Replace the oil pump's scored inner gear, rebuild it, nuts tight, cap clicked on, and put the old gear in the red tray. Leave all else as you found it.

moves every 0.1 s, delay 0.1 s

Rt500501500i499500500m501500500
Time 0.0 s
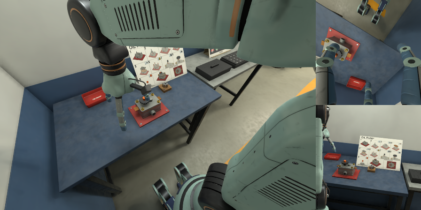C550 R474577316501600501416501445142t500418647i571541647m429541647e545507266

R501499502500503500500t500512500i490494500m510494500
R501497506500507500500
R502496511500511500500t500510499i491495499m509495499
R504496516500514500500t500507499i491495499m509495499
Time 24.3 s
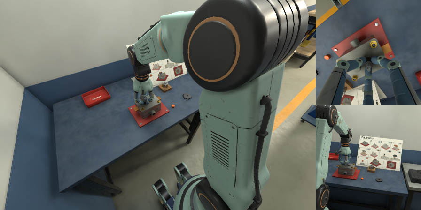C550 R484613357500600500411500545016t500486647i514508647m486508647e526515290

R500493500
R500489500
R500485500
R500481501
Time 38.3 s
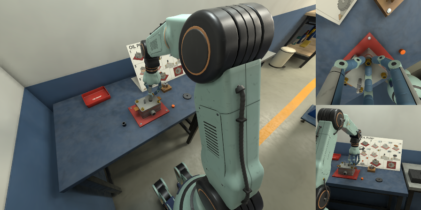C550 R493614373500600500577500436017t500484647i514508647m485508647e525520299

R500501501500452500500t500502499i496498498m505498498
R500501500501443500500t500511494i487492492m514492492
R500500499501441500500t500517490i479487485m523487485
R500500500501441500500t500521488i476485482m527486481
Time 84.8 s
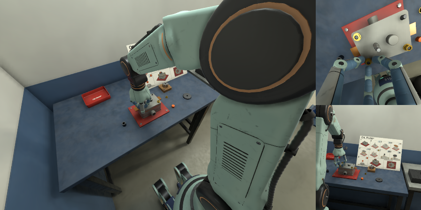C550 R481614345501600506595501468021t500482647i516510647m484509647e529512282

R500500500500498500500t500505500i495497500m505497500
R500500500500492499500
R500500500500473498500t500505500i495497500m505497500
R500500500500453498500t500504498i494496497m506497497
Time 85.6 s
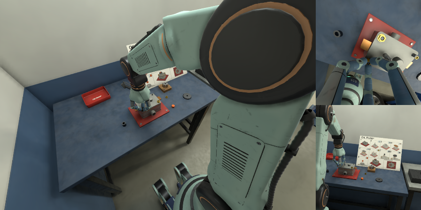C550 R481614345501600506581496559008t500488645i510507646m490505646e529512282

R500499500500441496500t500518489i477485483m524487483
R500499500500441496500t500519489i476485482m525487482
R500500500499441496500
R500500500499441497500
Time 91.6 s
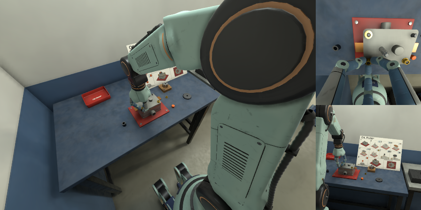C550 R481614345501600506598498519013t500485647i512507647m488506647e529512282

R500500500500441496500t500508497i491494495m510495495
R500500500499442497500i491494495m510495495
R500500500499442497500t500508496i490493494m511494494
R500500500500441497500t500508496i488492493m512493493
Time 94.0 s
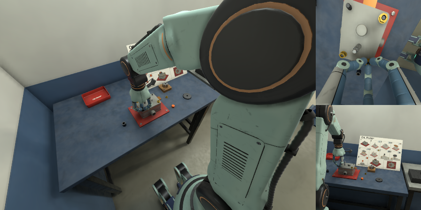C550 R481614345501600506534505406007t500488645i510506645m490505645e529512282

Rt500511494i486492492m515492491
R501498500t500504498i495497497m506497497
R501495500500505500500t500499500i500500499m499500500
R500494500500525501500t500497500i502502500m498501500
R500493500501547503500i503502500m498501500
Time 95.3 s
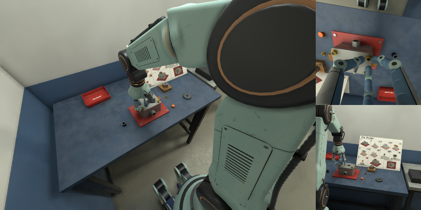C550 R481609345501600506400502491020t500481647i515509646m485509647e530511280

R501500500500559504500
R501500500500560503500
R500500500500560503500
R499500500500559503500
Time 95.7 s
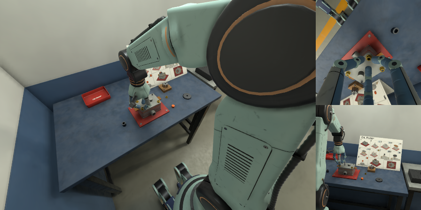C550 R481609345501600506431497572021t500481647i515509646m484509647e530511280

R500500500500559504500
R500500500501559504500
R500500500501559503500
R500500500500560503500
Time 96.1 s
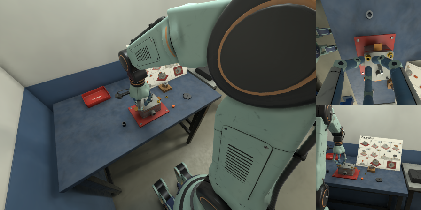C550 R481609345501600506512494599021t500481647i515509646m484509647e530511280

R500500500500560504500
R500501500500559504500
R500505500500559503500
R500510500500559503500
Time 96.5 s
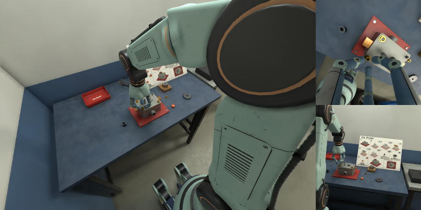C550 R481609345501600506586496552021t500481647i515509646m484509647e530511280

R500512500501559503500
R500510499501556503500
R500506500500535502500
hold
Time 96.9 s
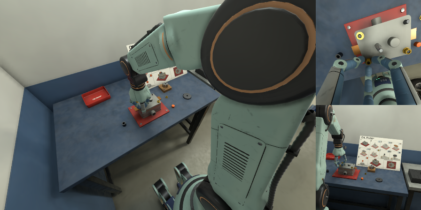C550 R481614345501600506596501473021t500481647i515509646m484509647e529512282

hold
hold
R500500499500498500500t500505500i497498500m504498500
R500500500500492500500
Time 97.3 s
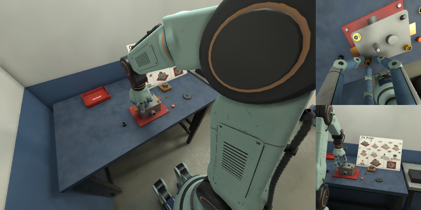C550 R481614345501600506595501469021t500481647i515509646m484509647e529512282

R500500500500473498500t500506500i496498500m504497500
R500500500500453497500t500502499i499500499m501499499
R500500500500443497500t500507496i492495495m509495495
R500500500500441497500t500514492i483490489m517490489
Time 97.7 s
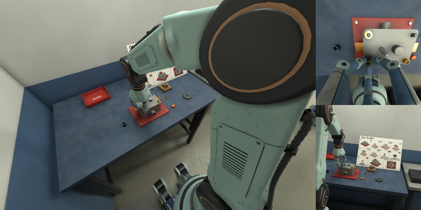C550 R481614345501600506600498507013t500486647i512508646m488507647e529512282

R500499500500441497500t500521488i477485483m524486482
R500499500499441497500t500523486i473483479m527485479
R500499500500442496500i473483478m527485478
R500499500500441496500t500523485
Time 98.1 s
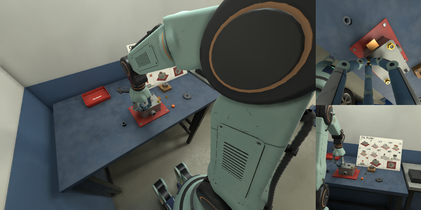C550 R481614345501600506557495582007t500489645i510506645m490506645e529512282

R500499500500441497500
R500499500499441497500t500522486
R500499500500440496500
R500499500500440496500
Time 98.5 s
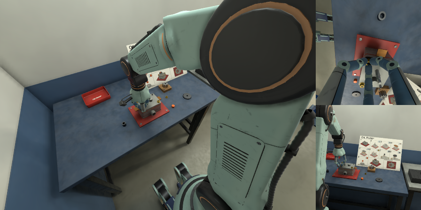C550 R481614345501600506462495592007t500489645i510506645m491506645e529512282

R500499499500441497500
R500499499499442497500
R500499499500441496500
R500499499500441496500
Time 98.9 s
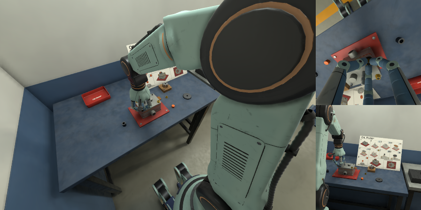C550 R481614345501600506408498539007t500489645i510506645m490506645e529512282

R500499499500440497500
R500499500500441497500
R500499499500441496500
R500499499500441496500
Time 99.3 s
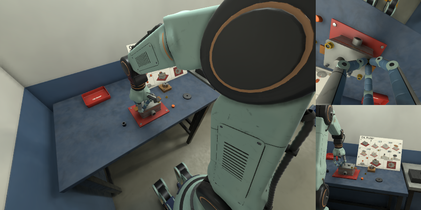C550 R481614345501600506412503453007t500489645i509506644m490506645e529512282

R501499500500440497500
R501499500500442497500
R500499499500441496500
R500499499500444497500i475483479
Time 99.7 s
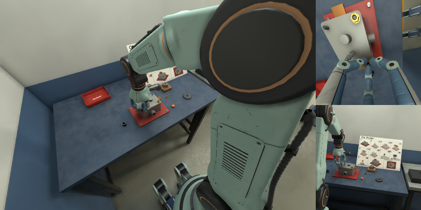C550 R481614345501600506492506401007t500489645i509506644m490506645e529512282

R501499500500465498500
R501499500500488499500
Rm526484479
hold
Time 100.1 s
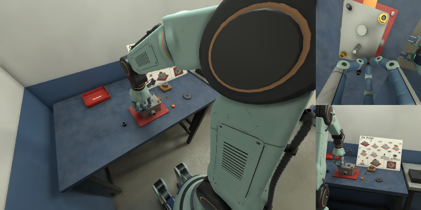C550 R481614345501600506534505406007t500489645i510505644m491506645e529512282

Rt500517490i480488486m520487486
R500497500t500506497i493496496m507496496
R500494500501504501500t500499500i501500500m499501500
R500493500501525502500t500497500i502501500m498502500
R501492500500547503500i502501500m498501500
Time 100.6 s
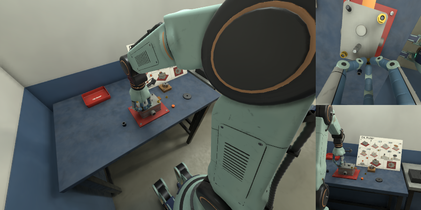C550 R481612345501600506527506404009t500487646i511506645m489507645e529512281

R500492500500557503500t500497500
R499491500500560503500t500497500i503502501m497501501
R500494500500560503500t500497501i503502501m497501501
R500498500500559503500m497501501
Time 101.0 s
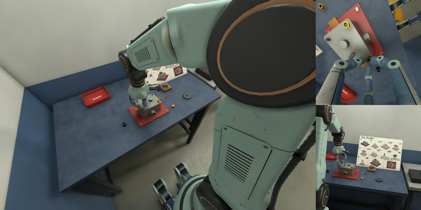C550 R481609345501600506445506417016t500483646i514507645m487508646e530511280

R500500500500560504500i502502501m498501501
R500500500500559504500
R500500500500559503500
R500500500500560503500
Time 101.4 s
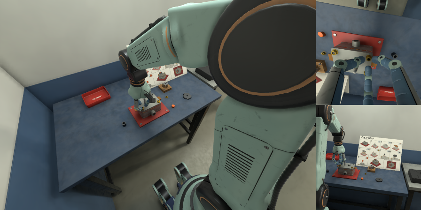C550 R481609345501600506402502479020t500482647i516509646m485509647e530511280

R500500500500560503500
R500500500500559504500
R500500500500559504500
R500500500500559503500
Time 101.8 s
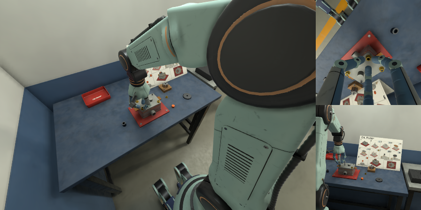C550 R481609345501600506430496572020t500482647i516509646m485509647e530511280

R500500500500559503500
R500500500501559503500
R500500500501560503500
R500500500500559504500
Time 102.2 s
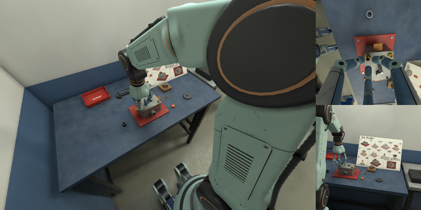C550 R481609345501600506513494599020t500482647i516509646m485509647e530511280

R500500500500559504500
R500501500500560503500
R500505500500560503500
R500510500501559503500
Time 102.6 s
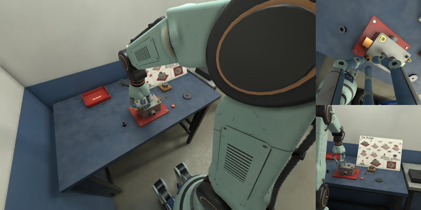C550 R481609345501600506585496552020t500482647i516509646m485509647e530511281

R500511500501559503500
R500510500501555503500
R500506500500534502500
R500502500500512501500
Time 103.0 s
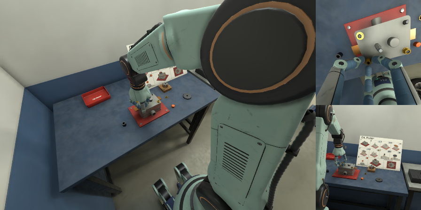C550 R481614345501600506596500473020t500482647i516509646m485509647e529512282

hold
hold
R500500500500498500500t500505500i496498500m504498500
R500500500500492500500
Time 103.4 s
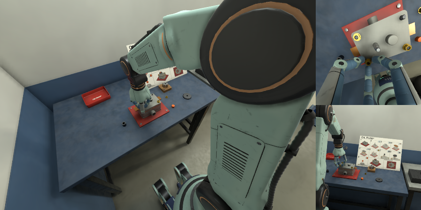C550 R481614345501600506595501469020t500482647i516509647m485509647e529512282

R500500500500472498500t500506500i496497500m505497500
R500500499500452497500t500503499i497498499m503498499
R500500499500443497500t500510495i489493493m512493493
R501500500500442497500t500516491i481489487m520489487
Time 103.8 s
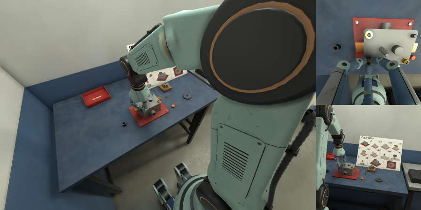C550 R481614345501600506598498518011t500487647i512507647m488506647e529512282

R501500500500441496500t500515491i481489487m519490487
R500499500499441496500t500516491i481489487m519490487
R500499500499441497500i480489486m519489486
R500499500500440497500t500517490i478487485m521488485
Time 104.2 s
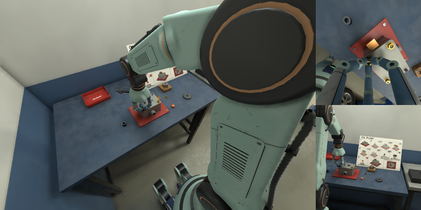C550 R481614345501600506548494588007t500489646i511506645m490506646e529512282

R500499500500441497500m521487484
R500499500500442497500i478487484
R500499500500441496500
R500499500500441496500
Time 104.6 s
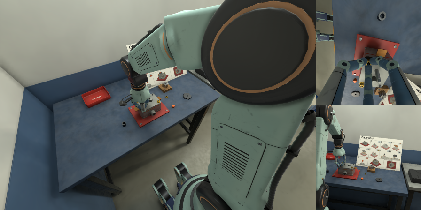C550 R481614345501600506472494596007t500489646i510506645m490505646e529512282

R500499500499441496500
R500499499499441497500
R500499499500442497500m523488484
R500499499500441497500
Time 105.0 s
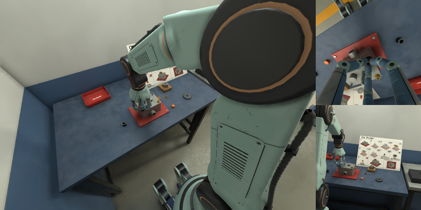C550 R481614345501600506404499528007t500489646i510506645m490505646e529512282

R500499499500441496500
R500499500500441496500
R500499499500441497500
R500499499500441497500
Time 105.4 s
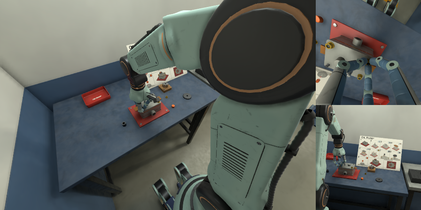C550 R481614345501600506412504453007t500489646i510506645m490505646e529512282

R500499499500441496500
R500499499500440496500i480487486m523488483
R501499500500440497500
R501499500500446497500
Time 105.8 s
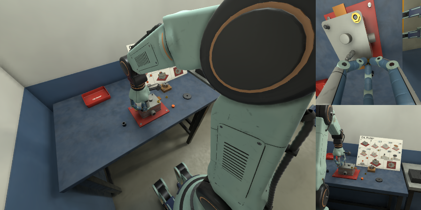C550 R481614345501600506493506400007t500488646i510505645m490505645e529512282

R501499499500467498500t500518489m521489485
R501499500500488499500
R501499500
hold
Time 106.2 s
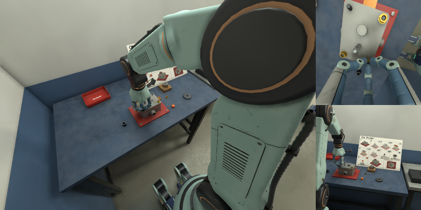C550 R481614345501600506534505406006t500488646i510505645m491504645e529512282

Rt500514492i483490489m516492489
R501497500t500505498i494497497m506497497
R501494500500504500500t500499500i501501500m499500500
R501493500500523501500t500497500i503502500m498501500
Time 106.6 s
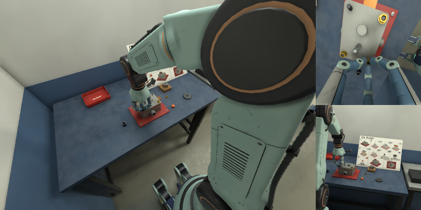C550 R481613345501600506534505406008t500488646i511505645m490505645e529512282

R500492500500544503500t500497499i503502500m499501499
R500492500500553503500i502501500
R500491500500554503500t500497500i502501500m497502500
R499494500500554503500t500498501i502501501m497502501
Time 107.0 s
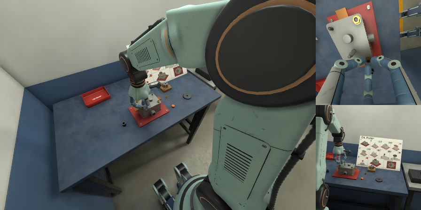C550 R482610345501600506470506405014t500484646i513507645m488506645e530511281

R500498500500555503500t500498501m497502501
R500500500500555503500i502501501m498502501
R500500500500554503500
R500500500500553503500m499501501
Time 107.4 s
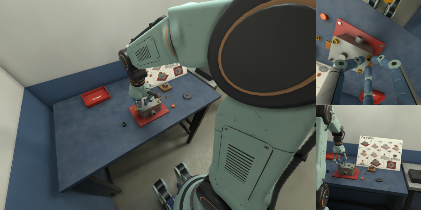C550 R481608345501600506410503457019t500482647i515508646m485508646e530511280

R500500500500554503500
R500500500500554503500i500501500
R500501500500554503500
R500505500500554503500
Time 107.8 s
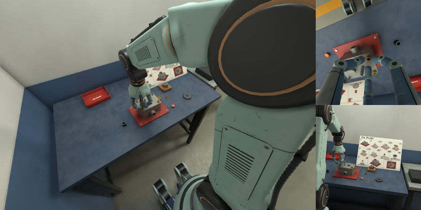C550 R481608345501600506407499536021t500482647i516509646m484509647e530511280

R500510500500555503500
R500511500500554503500
R500510500500551503500
R500506500500532502500
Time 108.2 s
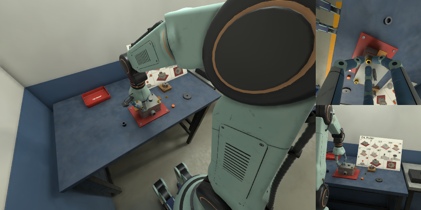C550 R481612345501600506462495592021t500482647i516509646m484509647e530512281

hold
R500500500501502500500
hold
hold
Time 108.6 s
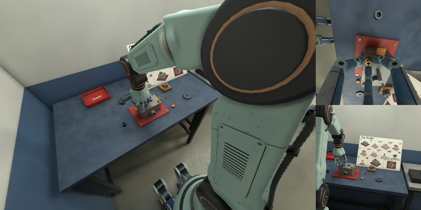C550 R481613345501600506480494598021t500482647i516509646m484509647e529512282

R500500500500497500500t500505500i496498500m505497500
R500500500499492500500
R500500500499475498500t500505500i496497500m505497500
R500500500500457497500t500501499i499499499m502499499
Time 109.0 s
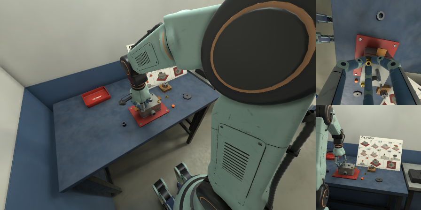C550 R481613345501600506470495595013t500486647i513508646m488507647e529512282

R500500500500448497500t500507496i492495495m509495494
R500500500500447497500t500514492i483490489m519490488
R500500500500447497500t500520488i476485482m526486481
R500499500500446497500t500523486i473484479m529484477
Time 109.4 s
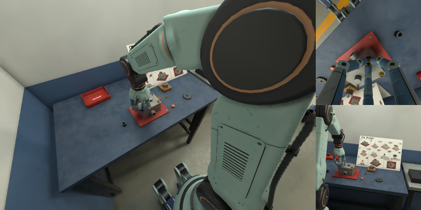C550 R481614345501600506412498548008t500489645i510506645m489505646e529512282

R500499500500446497500t500523486i473484478m529484476
R500499499500446497500
R500499499500446497500t500522486i473484479m529485477
R500499499499446496500
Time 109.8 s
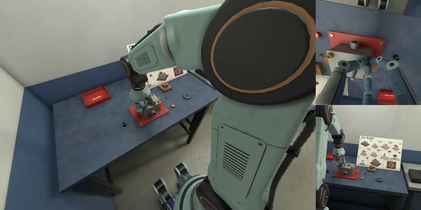C550 R481614345501600506402502479007t500489645i510506645m490505645e529512282

R500499499500446496500t500521487i475485480m528485478
R500499499500447497500
R500499499500447497500
R500499499500446497500i476485482m528486479
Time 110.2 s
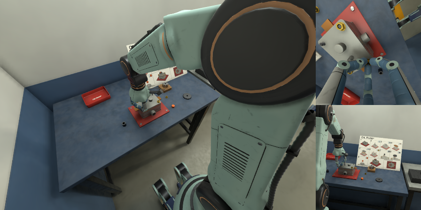C550 R481613345501600506457506410007t500489645i510506645m490505645e529512282

R500499499500446497500
R501499499500450497500
R501499499500469498500t500521487i476486482m526487480
hold
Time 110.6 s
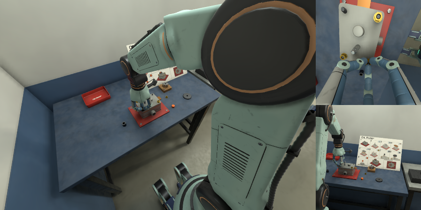C550 R481613345501600506524506403007t500489645i510505645m490505645e529512282

Rt500520488i476487483m525487482
hold
Rt500515491i481490487m519490487
R501497500t500505497i493496496m507496496
R501495500500504500500t500499500i501500500m499500500
R501493500500525501500t500497500i502502500m498501500
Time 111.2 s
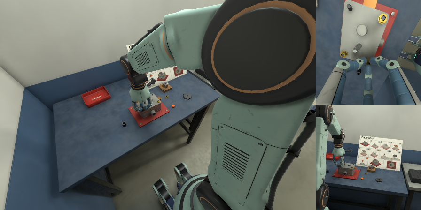C550 R481613345501600506534506406008t500488646i511505645m490505646e529512281

R500492500500547502500i502501500
R500491500500558503500i501501500
R500490500500560504500t500499500i501501500m498502500
R500494500500560504500t500498501i502501501m497502501
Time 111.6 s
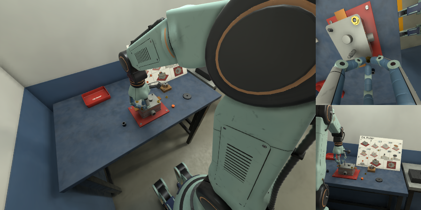C550 R481610345501600506476506403013t500485646i513507645m488506646e530511281

R500498500500559503500i502502501
R499500500500560503500
R499500500500559503500t500499500
R500500500500559503500m499501500
